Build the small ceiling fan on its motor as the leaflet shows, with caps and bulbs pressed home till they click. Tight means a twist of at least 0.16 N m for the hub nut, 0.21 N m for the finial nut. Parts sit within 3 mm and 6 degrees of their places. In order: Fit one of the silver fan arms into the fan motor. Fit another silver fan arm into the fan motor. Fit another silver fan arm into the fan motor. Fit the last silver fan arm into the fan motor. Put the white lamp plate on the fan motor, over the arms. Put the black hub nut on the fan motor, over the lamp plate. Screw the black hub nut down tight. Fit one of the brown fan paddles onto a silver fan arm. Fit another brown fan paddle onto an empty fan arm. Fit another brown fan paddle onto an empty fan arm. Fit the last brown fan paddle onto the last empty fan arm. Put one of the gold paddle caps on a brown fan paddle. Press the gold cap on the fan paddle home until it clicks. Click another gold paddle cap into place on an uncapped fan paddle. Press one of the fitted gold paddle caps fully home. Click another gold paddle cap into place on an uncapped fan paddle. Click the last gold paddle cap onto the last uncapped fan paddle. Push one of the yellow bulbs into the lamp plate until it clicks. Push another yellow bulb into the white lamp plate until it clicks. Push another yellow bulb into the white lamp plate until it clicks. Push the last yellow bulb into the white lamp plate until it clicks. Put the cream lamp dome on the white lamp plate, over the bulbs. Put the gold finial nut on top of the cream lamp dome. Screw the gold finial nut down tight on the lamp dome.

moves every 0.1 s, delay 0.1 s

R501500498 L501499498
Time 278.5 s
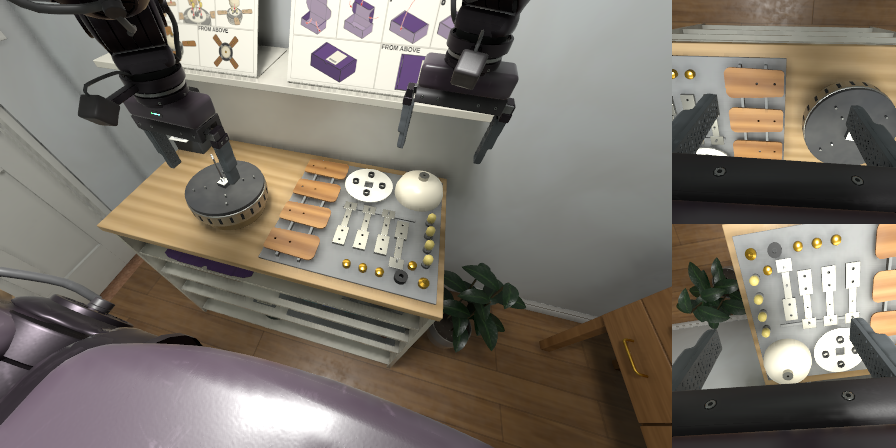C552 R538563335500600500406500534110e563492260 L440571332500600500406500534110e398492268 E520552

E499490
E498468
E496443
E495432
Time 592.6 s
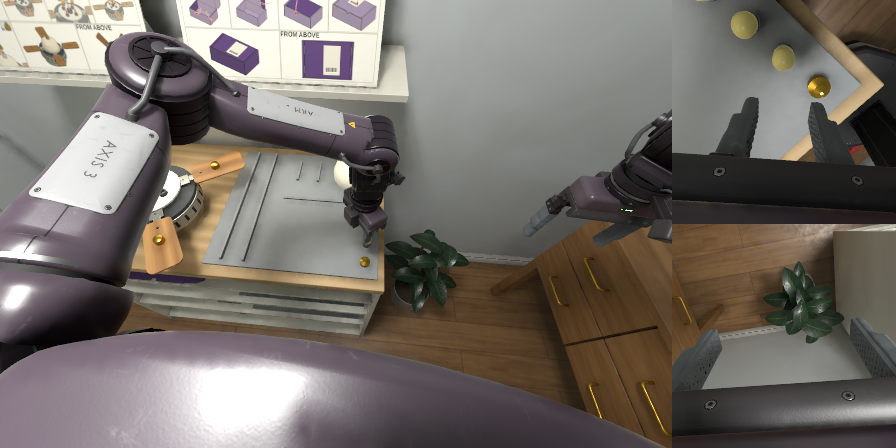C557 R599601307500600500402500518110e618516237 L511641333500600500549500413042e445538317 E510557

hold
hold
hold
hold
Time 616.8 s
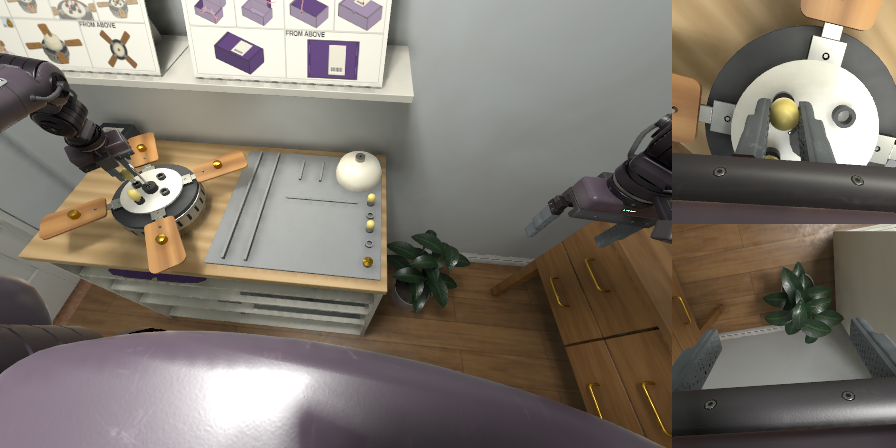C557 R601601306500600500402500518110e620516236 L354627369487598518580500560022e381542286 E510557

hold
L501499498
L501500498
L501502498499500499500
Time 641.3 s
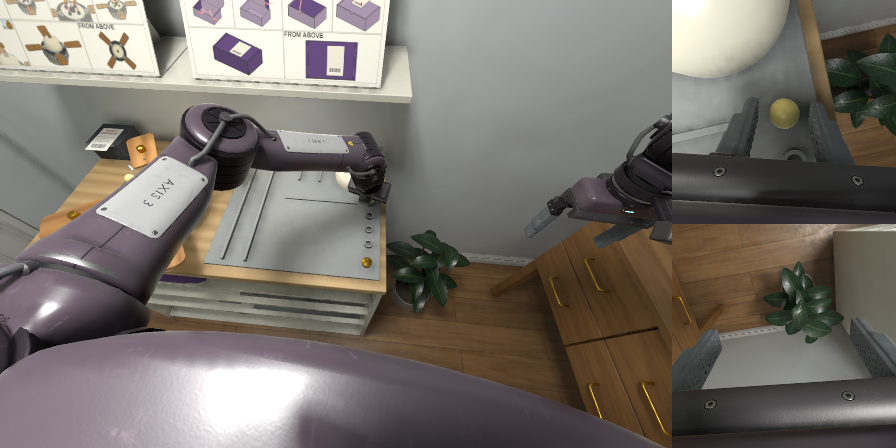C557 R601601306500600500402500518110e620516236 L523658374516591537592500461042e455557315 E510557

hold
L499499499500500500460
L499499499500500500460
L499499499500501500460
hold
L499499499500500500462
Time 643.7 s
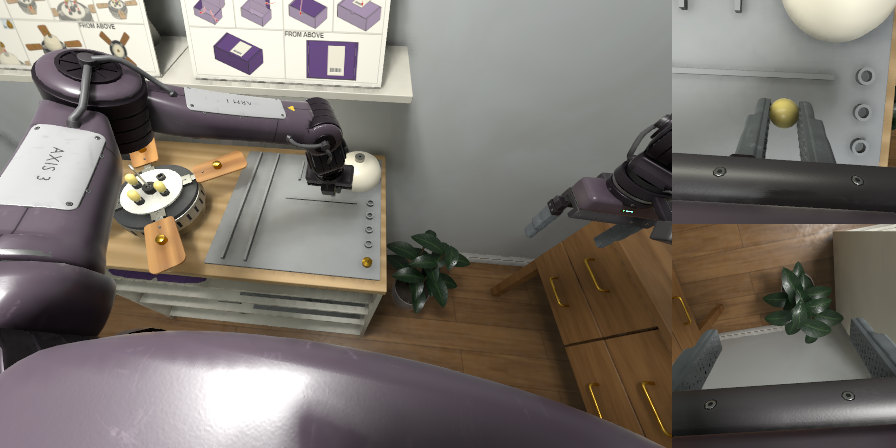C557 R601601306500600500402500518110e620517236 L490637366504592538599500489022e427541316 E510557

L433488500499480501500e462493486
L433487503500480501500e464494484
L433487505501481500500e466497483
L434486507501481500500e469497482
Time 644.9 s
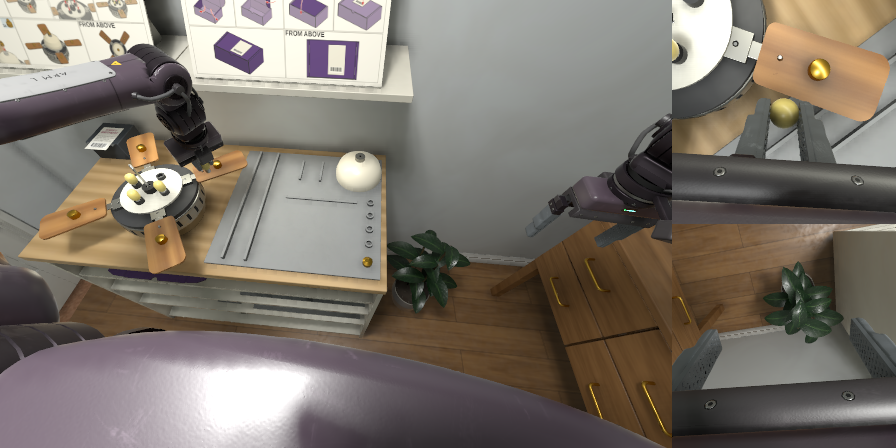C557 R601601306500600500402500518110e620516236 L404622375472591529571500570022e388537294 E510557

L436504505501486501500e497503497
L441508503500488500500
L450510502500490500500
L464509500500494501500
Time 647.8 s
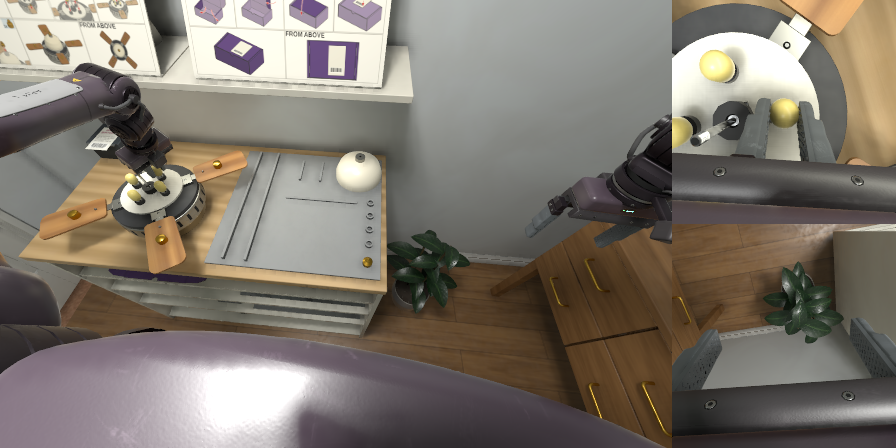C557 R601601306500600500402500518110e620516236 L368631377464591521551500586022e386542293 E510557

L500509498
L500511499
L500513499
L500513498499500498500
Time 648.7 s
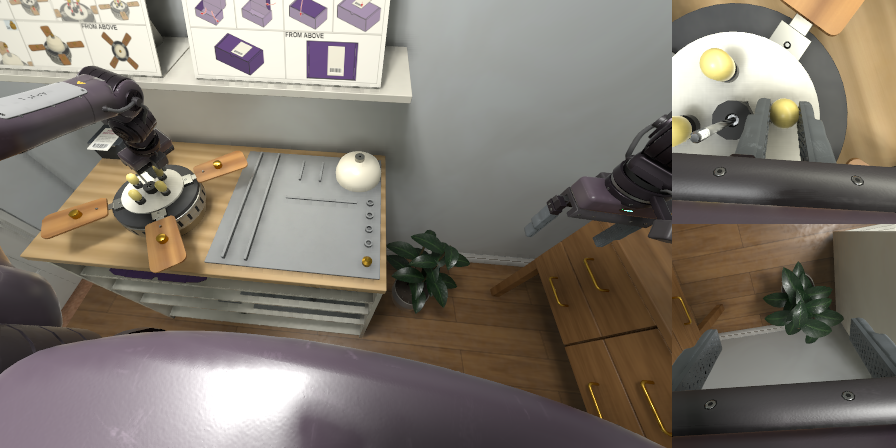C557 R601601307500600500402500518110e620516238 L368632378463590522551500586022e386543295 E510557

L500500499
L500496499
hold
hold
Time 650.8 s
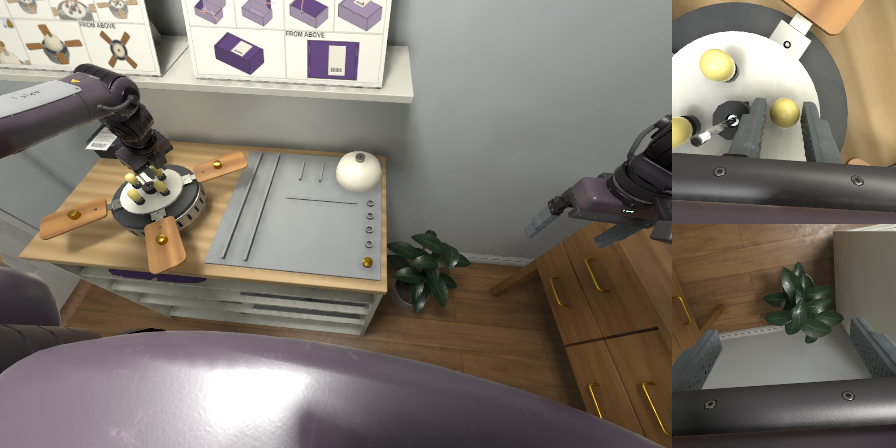C557 R601601306500600500402500518110e620516236 L369631377465591521551500586034e386542292 E510557

L500494499
L501488499
L501484498
L501482498
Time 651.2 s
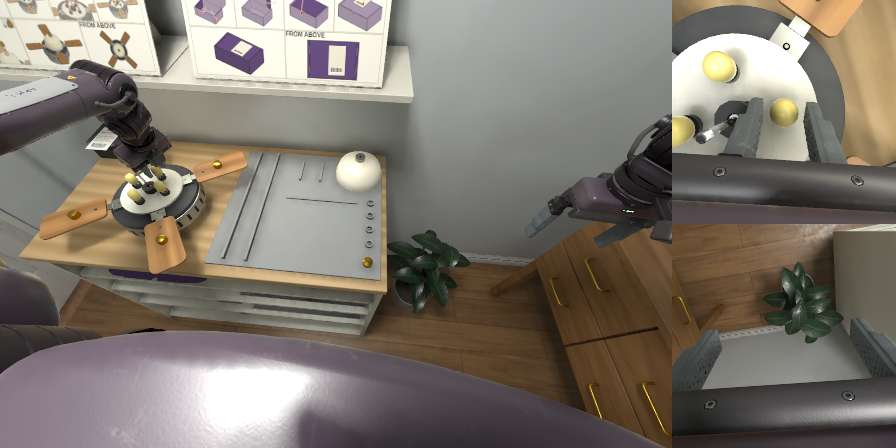C557 R601601306500600500402500518110e620516236 L369629377465591521551499586034e385541292 E510557

L504482499500502501500
L509484499500504501500
L517485500501507502500
L526485501502512503500
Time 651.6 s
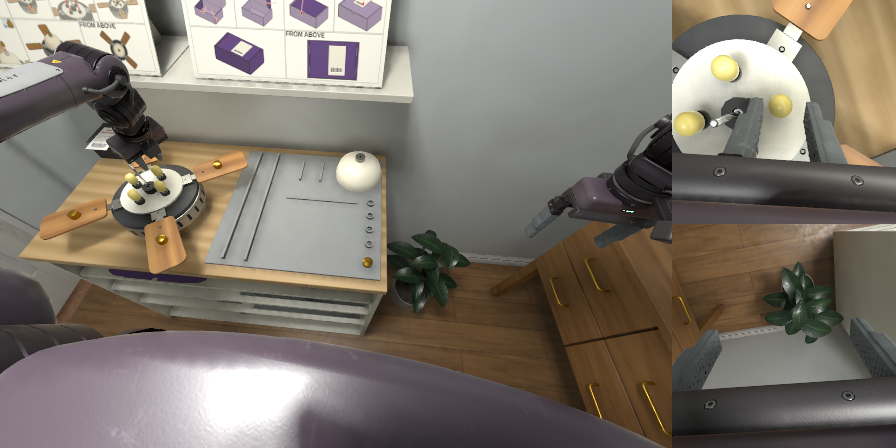C557 R601601306500600500402500518110e620516236 L371622377465591522554500584034e384539290 E510557

L539487502503517504500
L551490503505521505500
L560497502505522504500e502497503
L563506501505519503500e508496510
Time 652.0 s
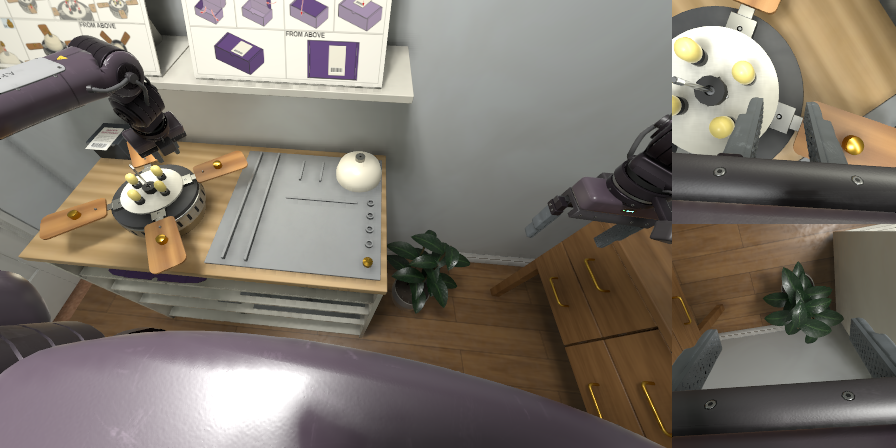C557 R601601306500600500402500518110e620516236 L387617379467587535573500569034e382538287 E510557

L563513501504516503500e513500515
L562517499503513502500e518502521
L561520498503511501500
L560522498503510501500
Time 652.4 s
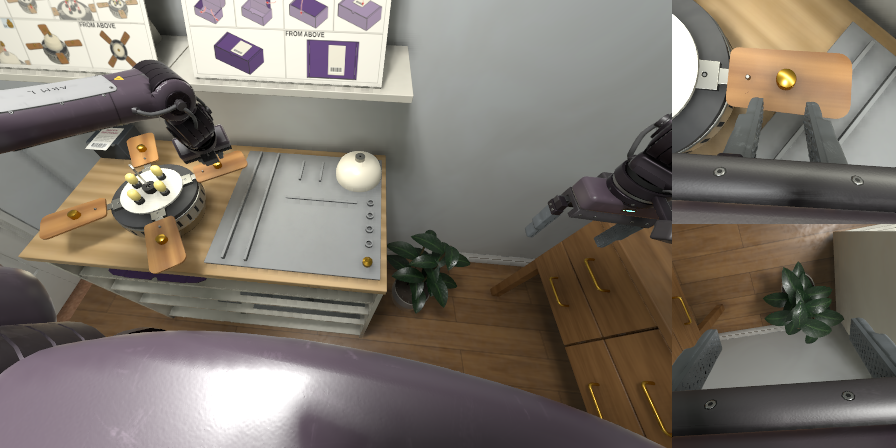C557 R601601307500600500402500518110e620516236 L415622379473583548588500548034e387537293 E510557

L559523499503509501500
L560522501503509501500
L561519504502509500500e540509527
L561514507502510500500e542507524
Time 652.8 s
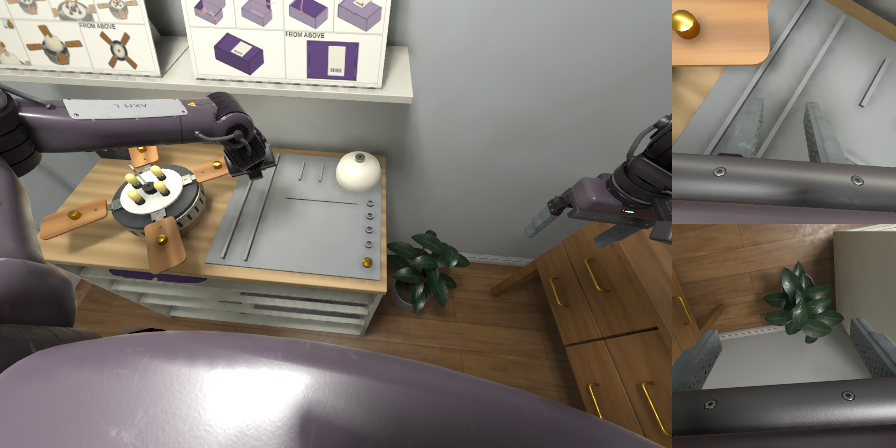C557 R601601306500600500402500518110e620516236 L441632380479581555594500535034e399541305 E510557

L561510511502511500500e543508522
L562508513502511500500e545510518
L561504516502512500500e545508514
L561501519502513500500
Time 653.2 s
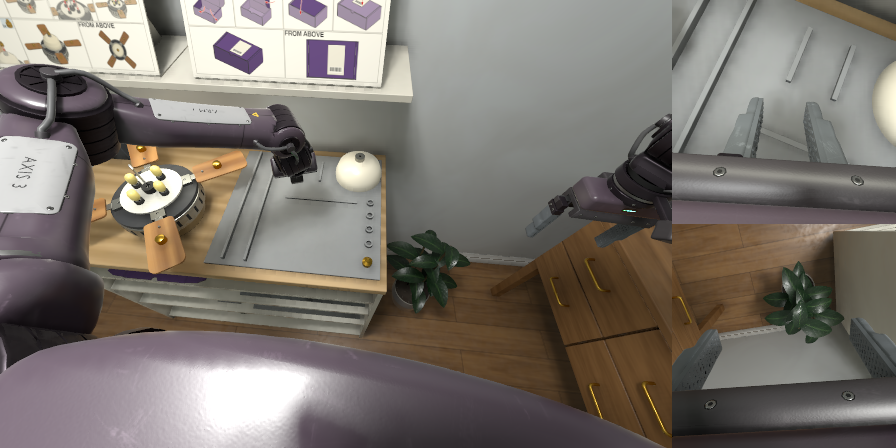C557 R601600306500600500402500518110e620516236 L469637385488579560598500520034e418544314 E510557

L560497522502512500500
L559496522502512500500
L555494522502512499500
L549493522501512499500
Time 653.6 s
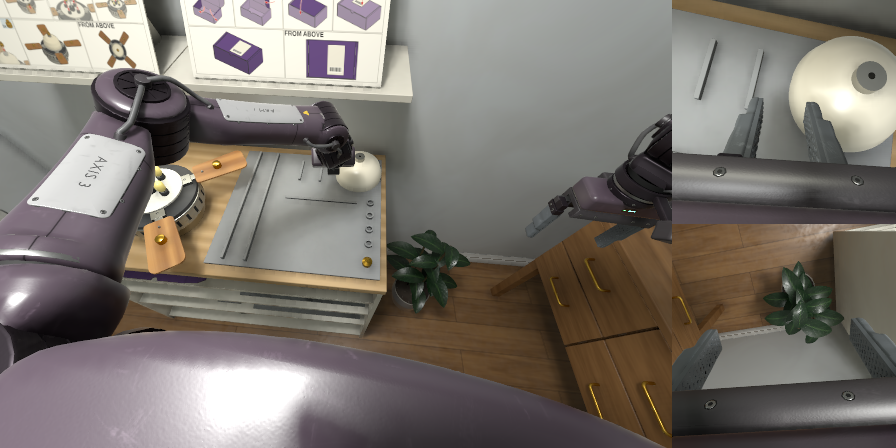C557 R601601306500600500402500518110e620516236 L496637395499577563600501501034e438547317 E510557

L537493518501509500500
L522495511501506500500
L510497505
L502498501500501499500
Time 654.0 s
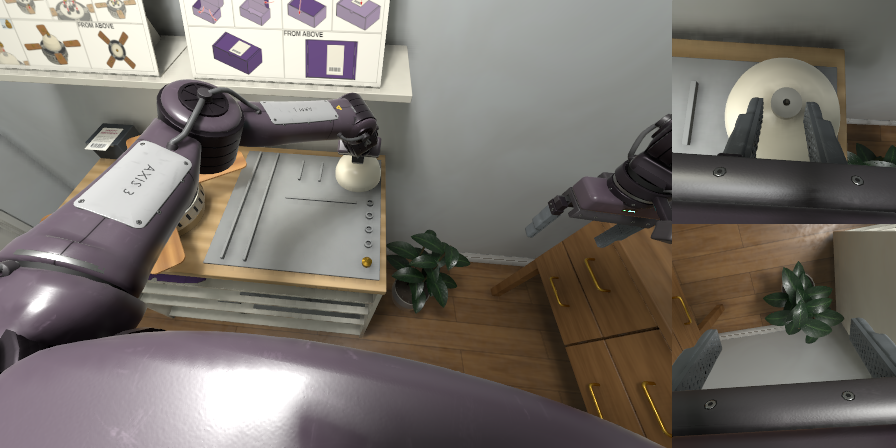C557 R601601306500600500402500518110e619516236 L514635402508577564599501487034e452550316 E510557

hold
hold
L498498499
hold
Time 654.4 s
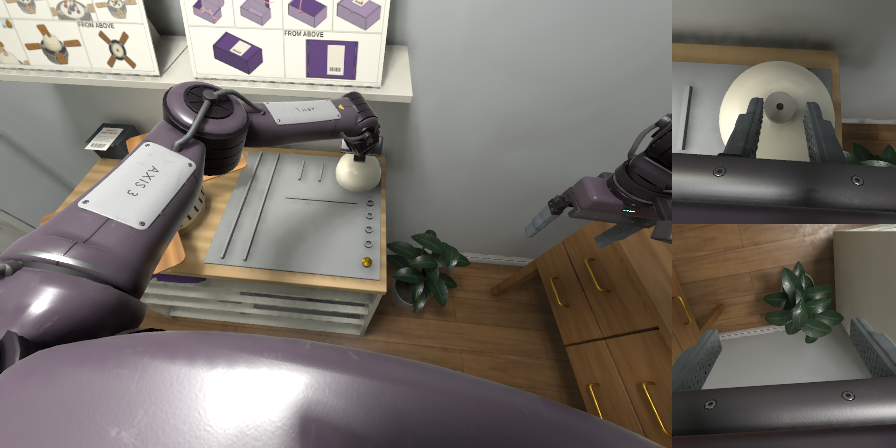C557 R601601306500600500402500518110e620516236 L515635403509577563599500486034e453551316 E510557

hold
L496499499
hold
hold
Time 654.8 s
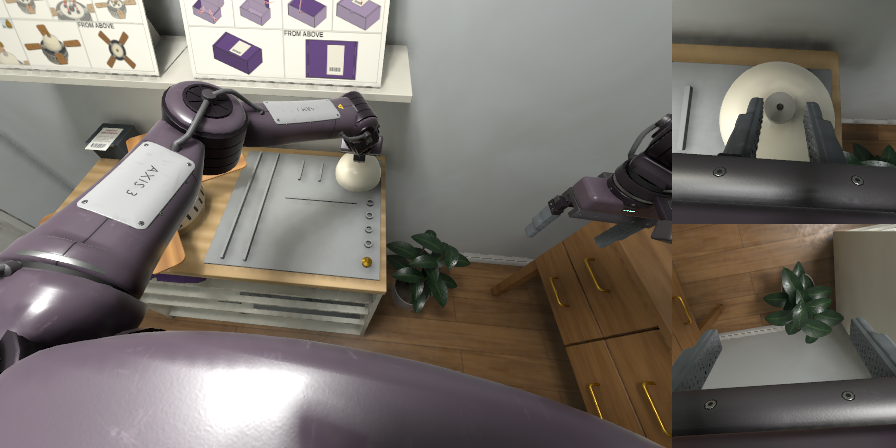C557 R601601306500600500402500518110e620516236 L514635403509577563599500486034e453550317 E510557

hold
hold
L498499499500500500516
hold
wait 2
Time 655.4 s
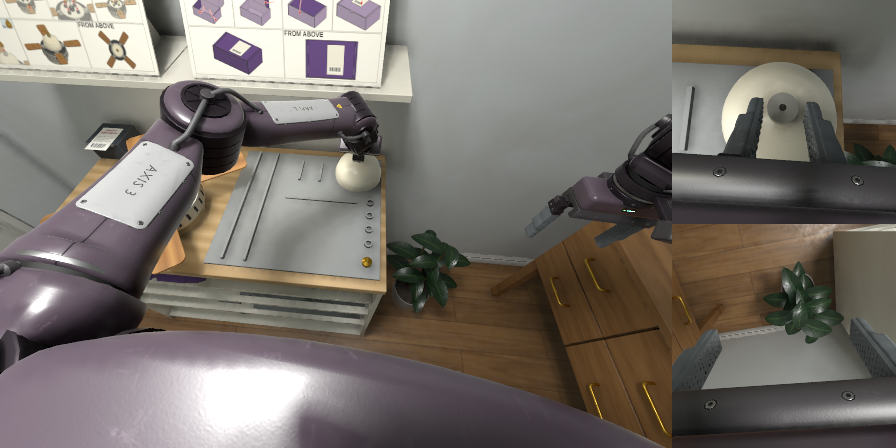C557 R601601306500600500402500518110e620516236 L514635403509577563599500486041e453550317 E510557

hold
hold
L499499500
L500502505
L500506508
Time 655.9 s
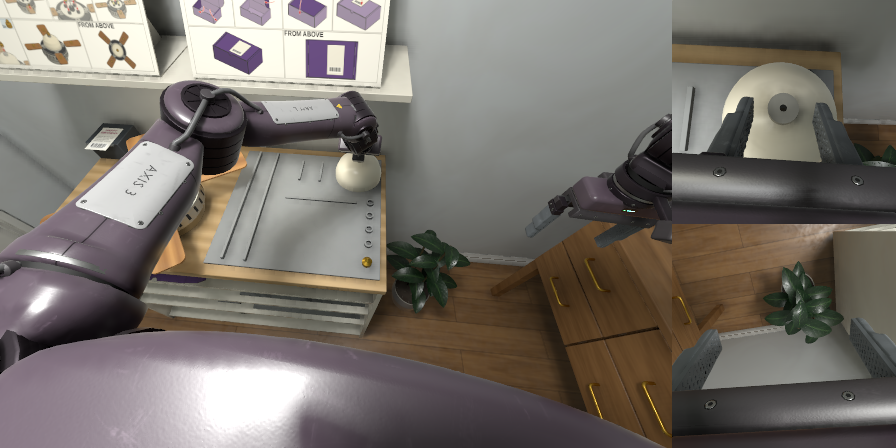C557 R601601306500600500402500518110e620516236 L514635404509577563599500486050e453550317 E510557

L500512507
L499516504
L499515501
L498511499501500500500
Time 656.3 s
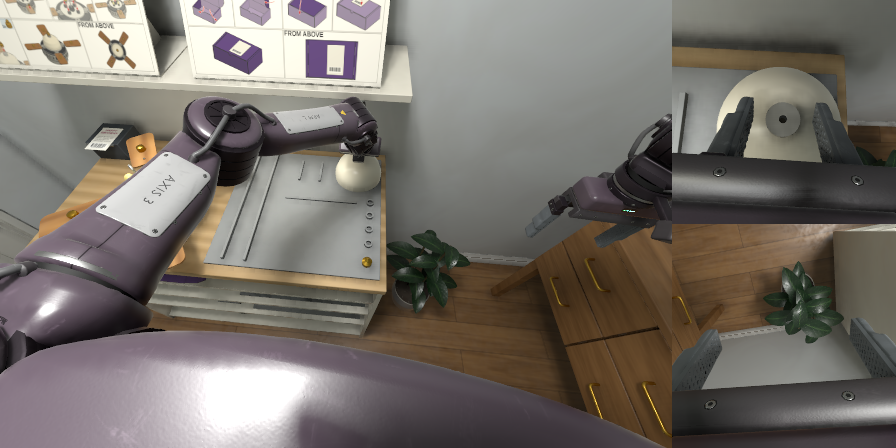C557 R601601306500600500402500518110e620516236 L514640407509577563599500486050e458555315 E510557

hold
L498500498
hold
hold
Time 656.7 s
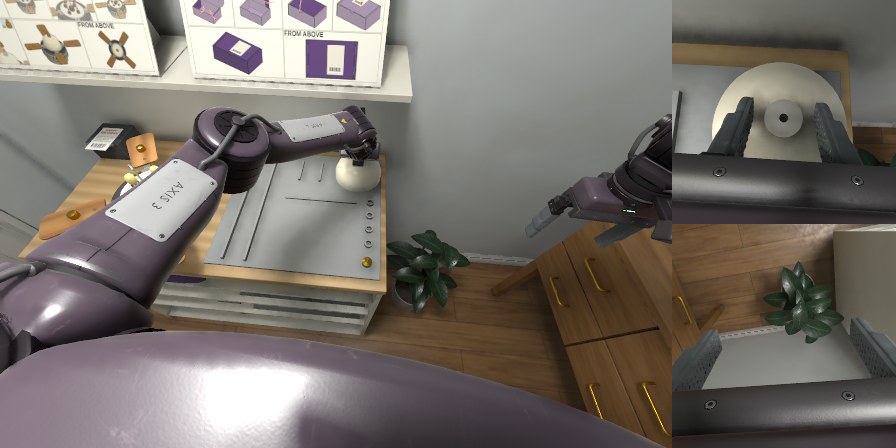C557 R601601306500600500402500518110e620516236 L514643407509576564599500486050e459558314 E510557

L498499498500500500460
L498499498500500500460
L498499499500500500460
hold
L499499498500500500460
L498498498500500500490
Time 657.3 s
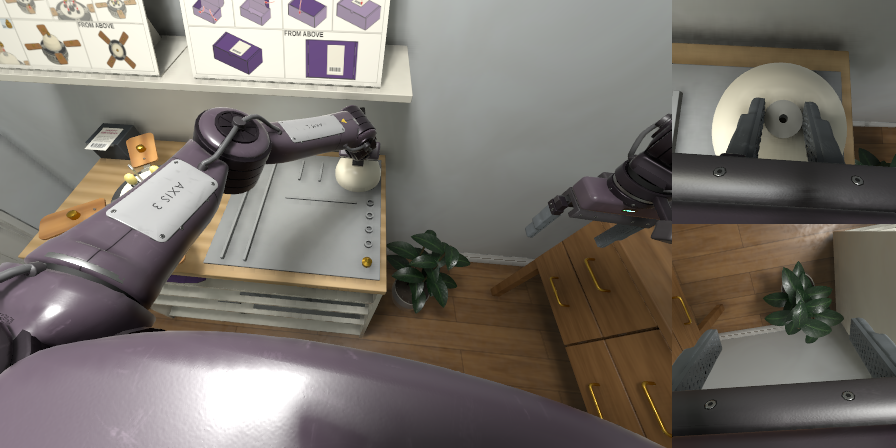C557 R601601306500600500402500518110e620516236 L514643407509577564599500486031e459558314 E510557

L498498498500500500490
L498498498500500500490
hold
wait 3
L499493499
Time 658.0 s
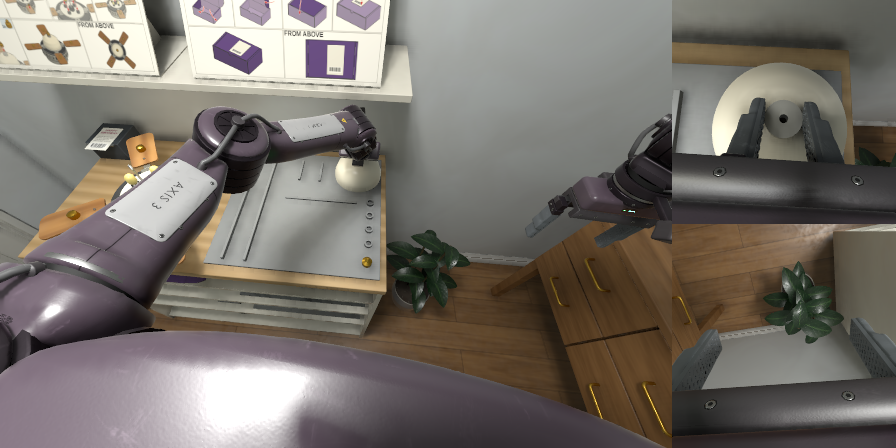C557 R601601306500600500402500518110e620516236 L514643407509577564599500486031e459558314 E510557

L498488498
L496488496501500499500
L493489493
L489491490502499500500
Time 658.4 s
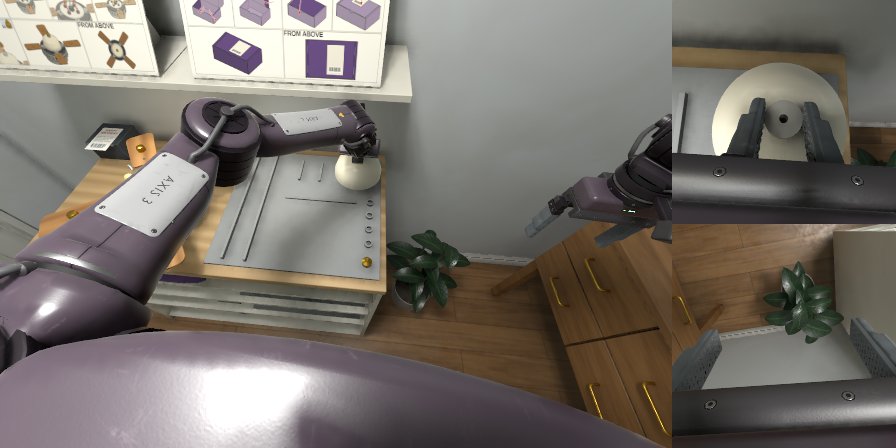C557 R601601306500600500402500518110e619516236 L513639406509576564599500486031e456555315 E510557

L487494487502499500500e486490503
L486496485502500499500
L484495483503500499500
L476494476505499500500
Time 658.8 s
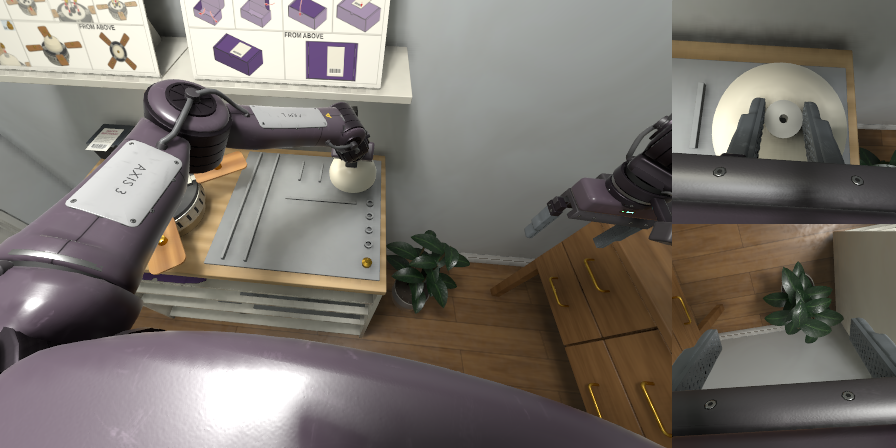C557 R601601306500600500402500518110e620516236 L508638401509574567599500487031e447550317 E510557

L468491470506498500500
L460486466506497499500
L454482467505496499500
L449477472503495500500e455483489
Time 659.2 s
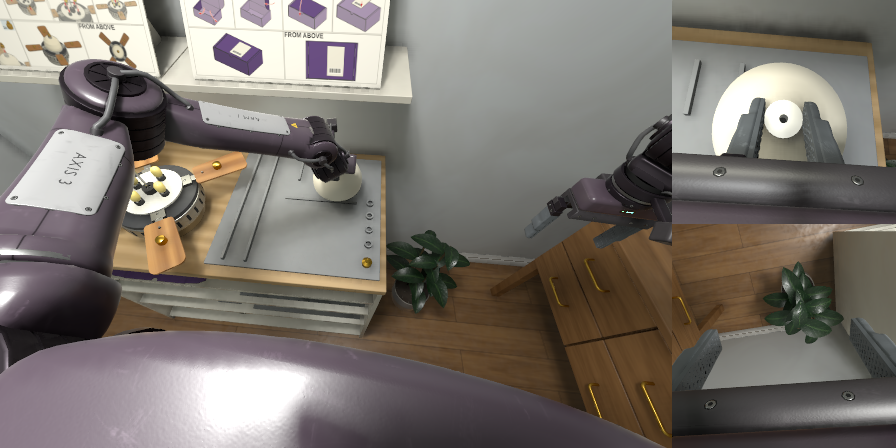C557 R601601306500600500402500518110e620517236 L494633388507568573600500490031e429544317 E510557

L447473480501493500500e459483487
L446470487500491500500e462482483
L446468493498490500500
L446466497497489500500
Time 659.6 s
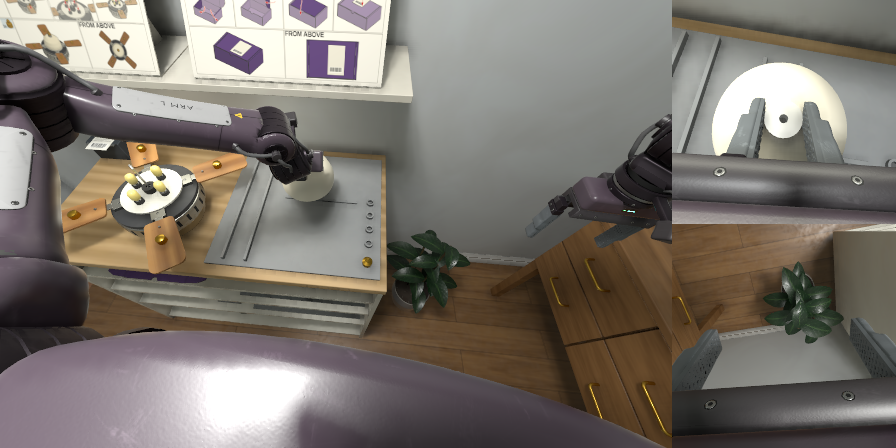C557 R601601306500600500402500518110e620516236 L474622380501566575600500499031e410536310 E510557

L446465500496488500500
L447464501495488500500
L448464501495488500500
L454465501495489499500e485489484
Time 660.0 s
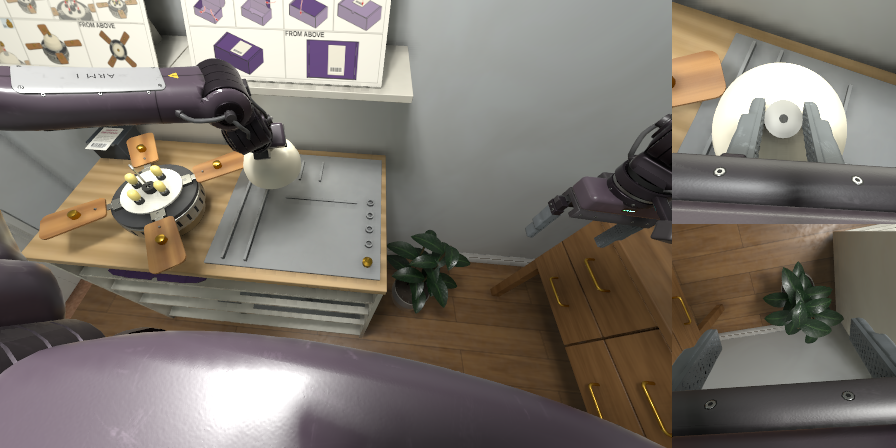C557 R601601306500600500402500518110e620516236 L449606380488571569598500518031e396531300 E510557

L461468501495490499500e491488488
L473476501496493499500
L484485501498495500500
L492493500499497500500
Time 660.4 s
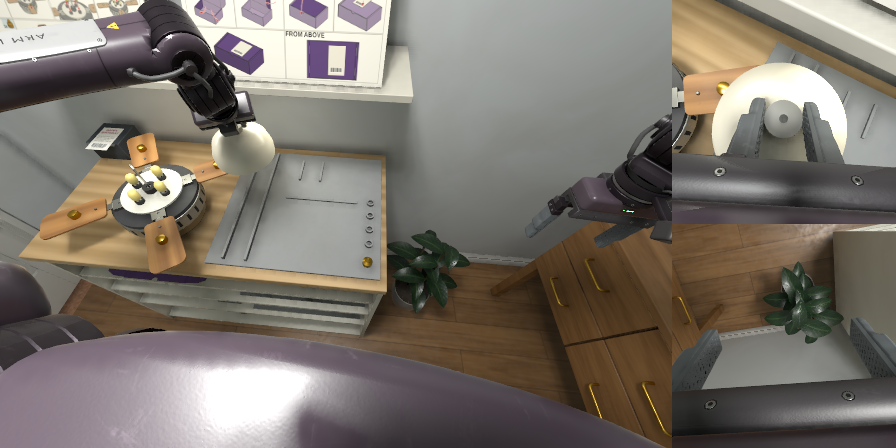C557 R601601306500600500402500518110e620516236 L434594380481576562595500530031e390527294 E510557

hold
hold
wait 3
L501499499
hold
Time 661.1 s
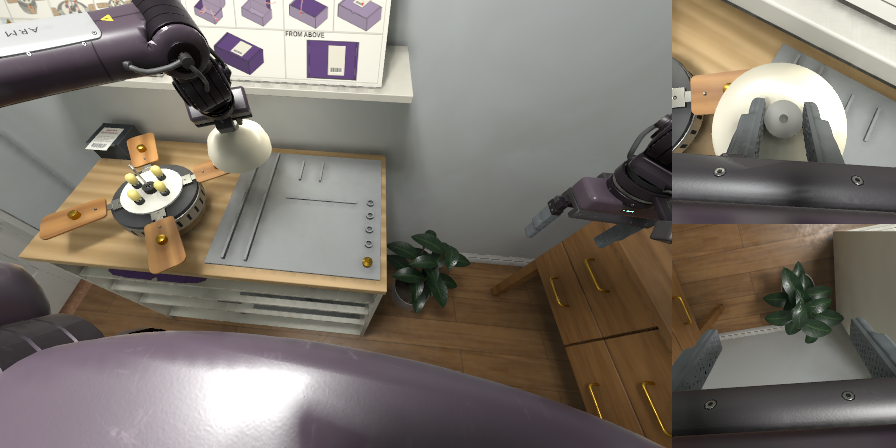C557 R601601306500600500402500518110e620516236 L433593380480576561595500532031e390526293 E510557

hold
hold
B501500504
B505499518
L500500499 B510498536
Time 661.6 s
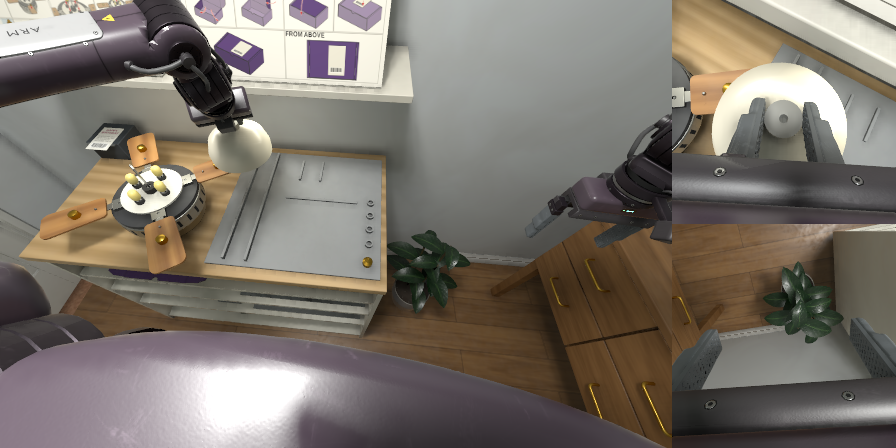C557 R601601306500600500402500518110e620516236 L433593381480576561595500532031e390526294 E510557

B514497551
B516497558
B516497557
B514498549
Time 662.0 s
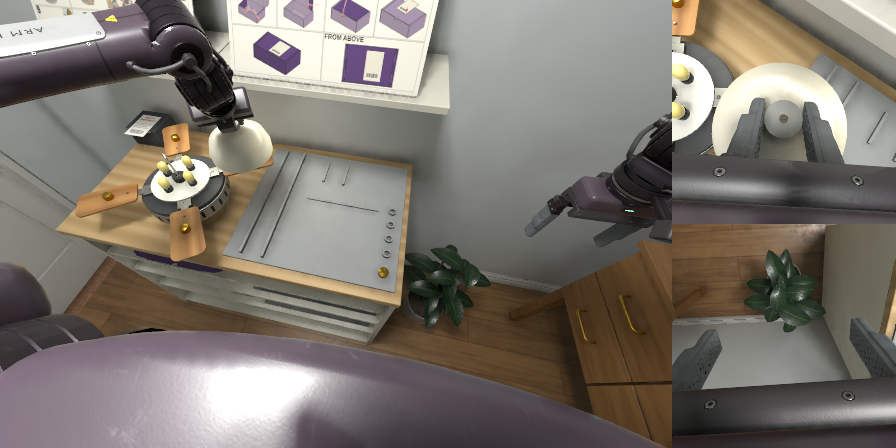C557 R601601307500600500402500518110e620516237 L433594381480576561595500532031e390526294 E510557

B510499536
B505499518
hold
hold
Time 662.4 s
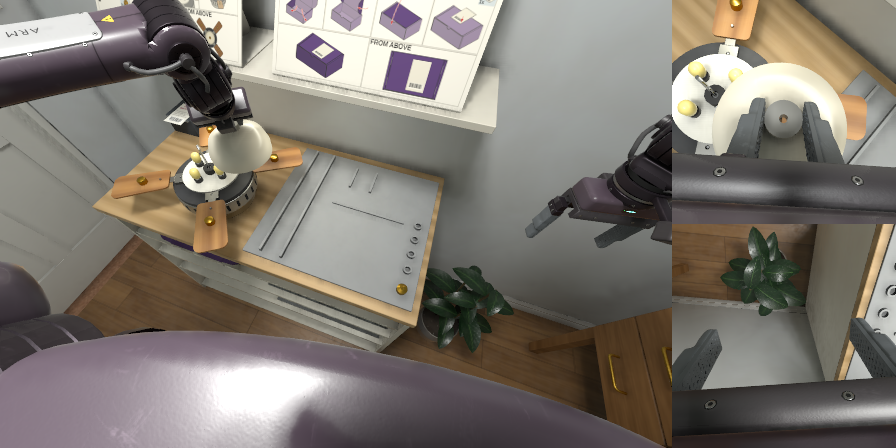C557 R601601306500600500402500518110e621516235 L434594380480577561595500532031e390526292 E510557

hold
hold
hold
hold
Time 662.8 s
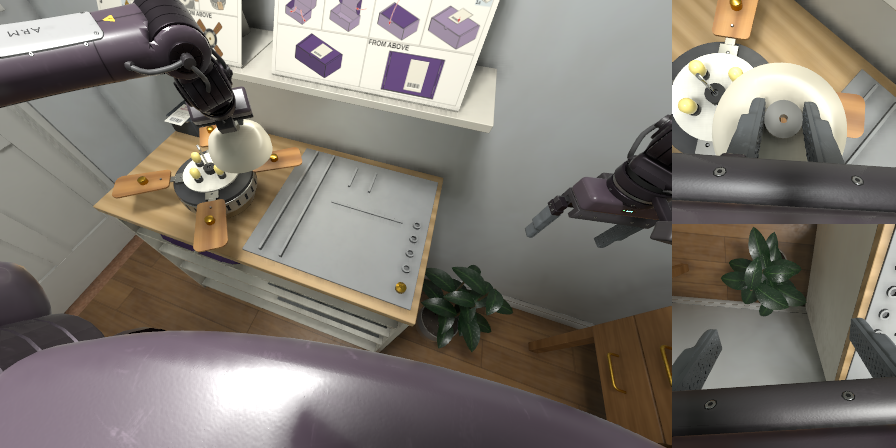C557 R601601306500600500402500518110e620516237 L433593381480576561595500532031e390526294 E510557

hold
hold
hold
L501497498500498500500
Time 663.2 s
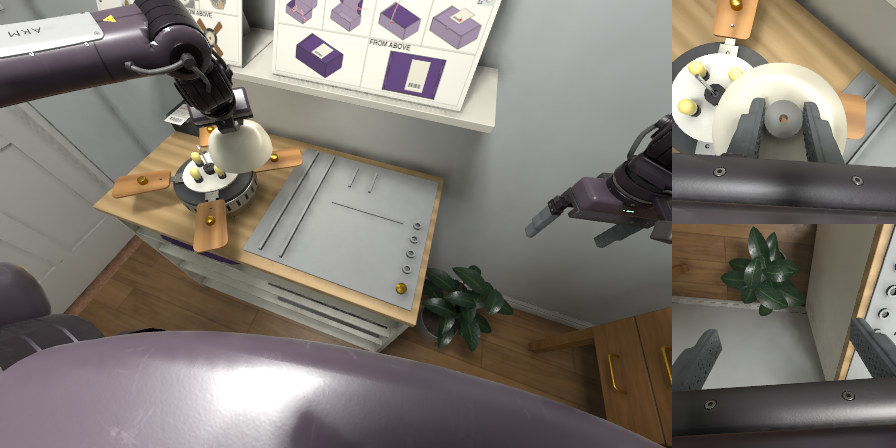C557 R601601306500600500402500518110e620516236 L434594380480576561595500532031e390526293 E510557

L502496497500495500500
L504493496500490500500
L505491496500488500500e524486515
L505492496500490500500e522485512
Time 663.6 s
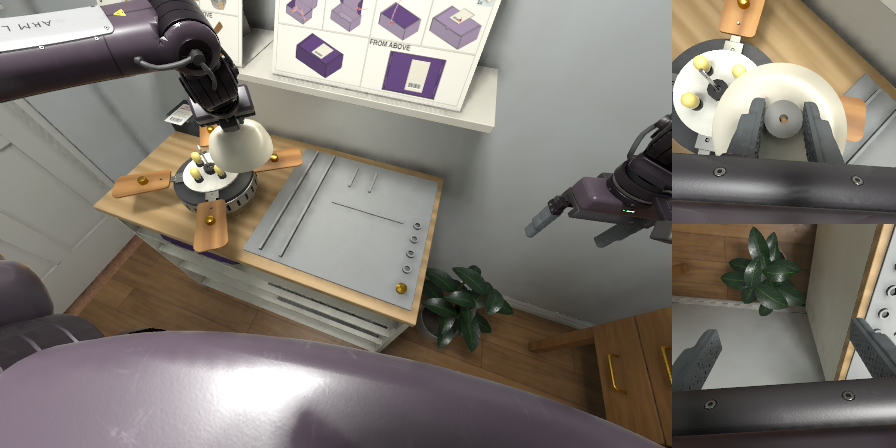C557 R601601306500600500402500518110e620516236 L435592380475577559592500540031e394525296 E510557

L503494496500493501500e516489508
Le510495505
L499498498500499500500
L498499499
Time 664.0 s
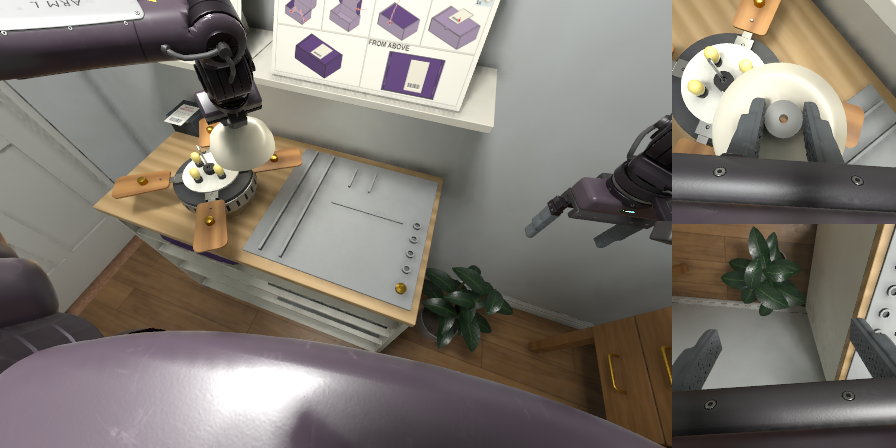C557 R601601306500600500402500518110e620516236 L436590379468576556587501549031e399520299 E510557

hold
hold
hold
L492499500e498498498
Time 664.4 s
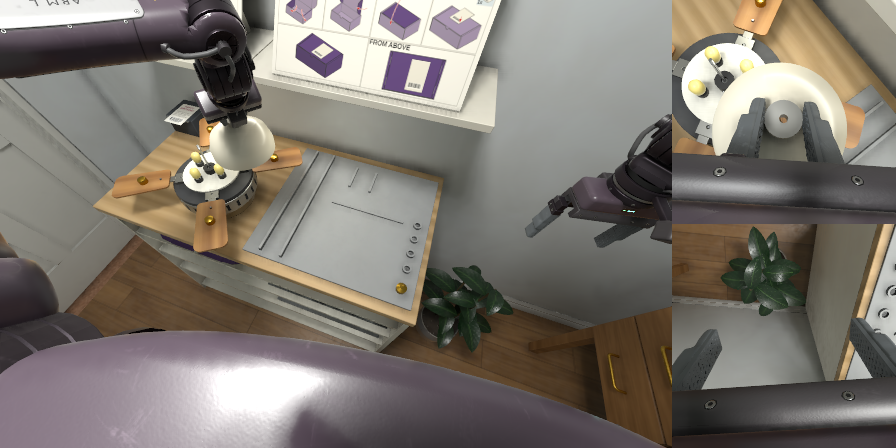C557 R601601306500600500402500518110e620516236 L436590379468576556587500550031e400520299 E510557

L484500502e493499494
L474500504e487504491
L466501505e482507488
L463502506
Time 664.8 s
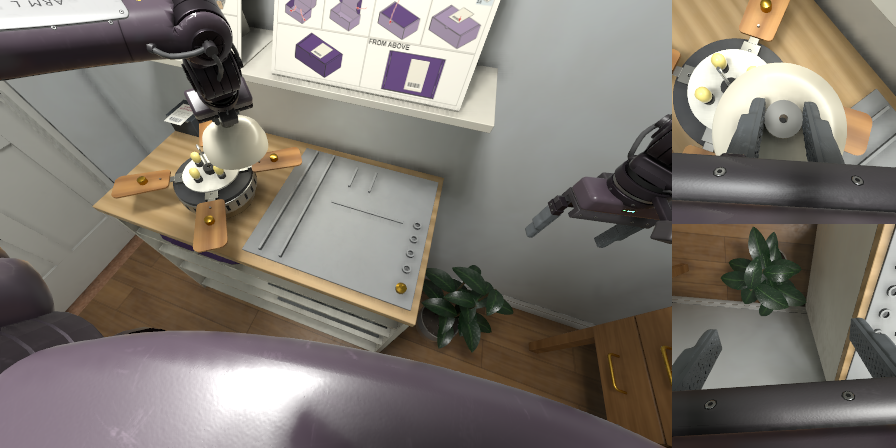C557 R601601306500600500402500518110e620516236 L429590380468576556587500549031e396520296 E510557

L464504507501500500500
L465505507
L466508506
L469513505
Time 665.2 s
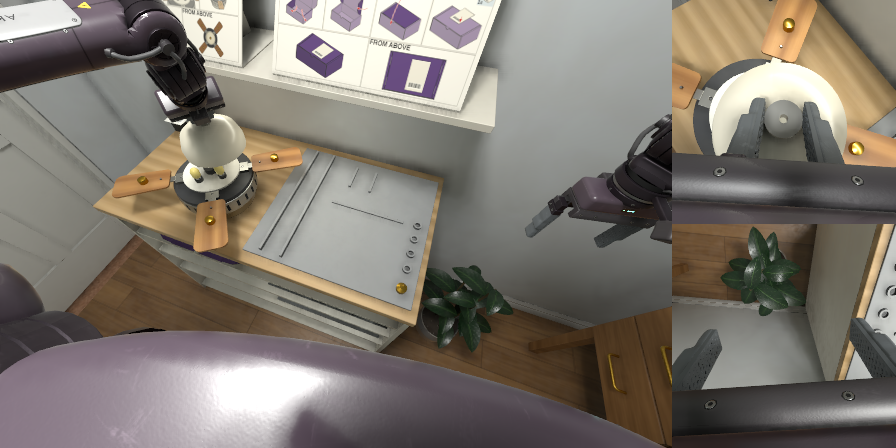C557 R601601306500600500402500518110e620516236 L414592384468576556587500550031e388525290 E510557

L473518504e490517494
L483523502e494518499
L493526500
L499525499
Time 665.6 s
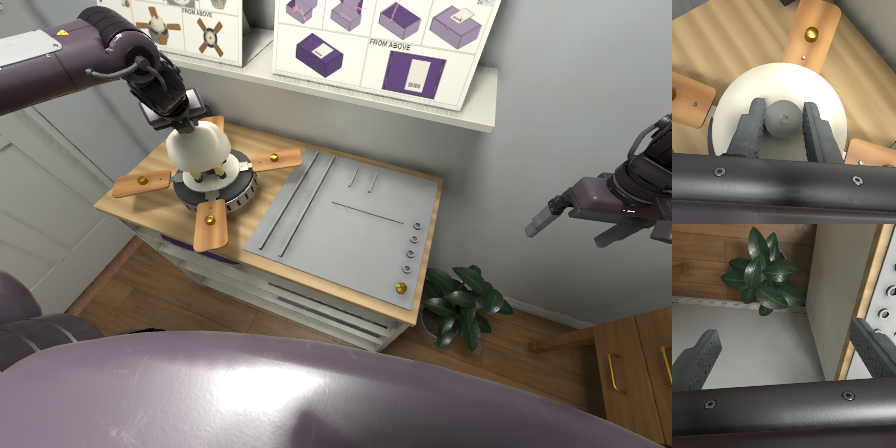C557 R601601306500600500402500518110e620516236 L402601386468576556587500550031e383532287 E510557

L501522498
L501513498
hold
hold
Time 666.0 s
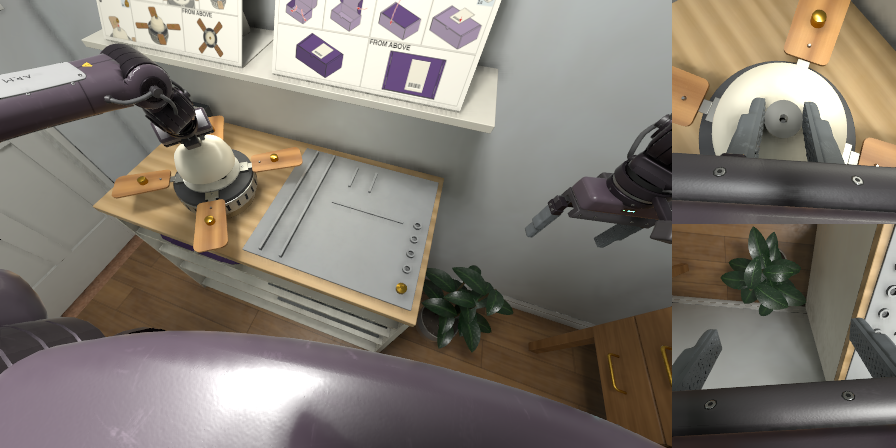C557 R601601306500600500402500518110e620516236 L402610386468576556587500550031e383535288 E510557

hold
hold
hold
L501499499
L501500499
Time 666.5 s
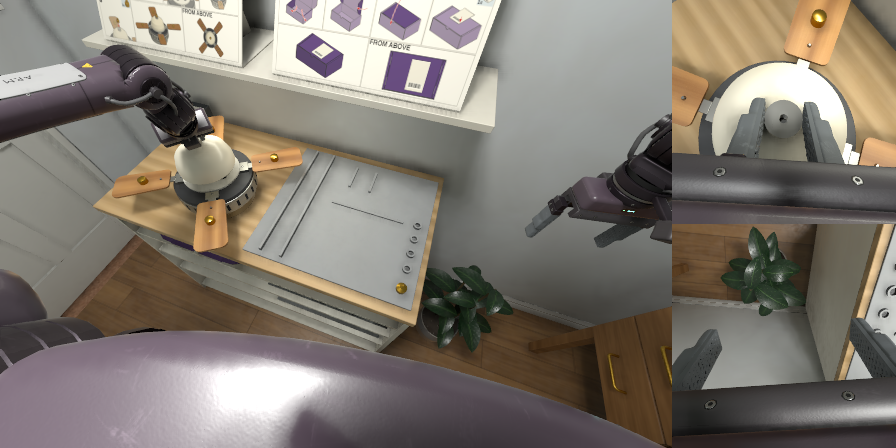C557 R601601306500600500402500518110e620516236 L402610386468576556587500549031e383535288 E510557

L500501499
L500503499
L500504499
L500505498
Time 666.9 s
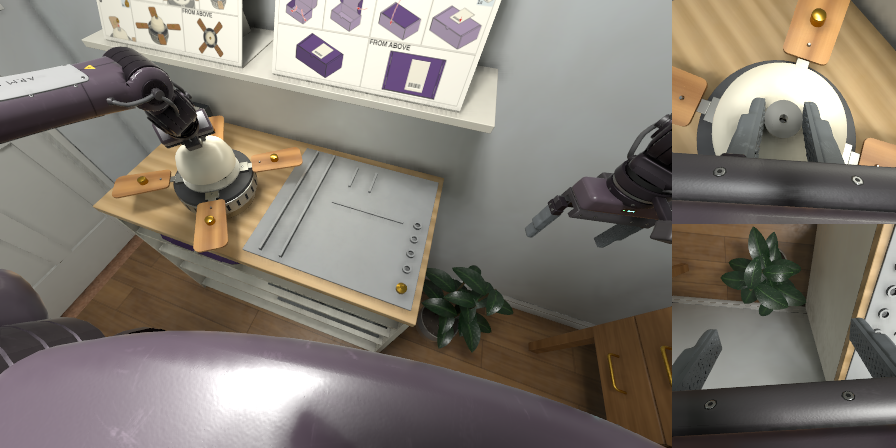C557 R601601306500600500402500518110e620516236 L402611386468576556587500550031e383535288 E510557

L500505498
L500504499
L500504499
L500504498
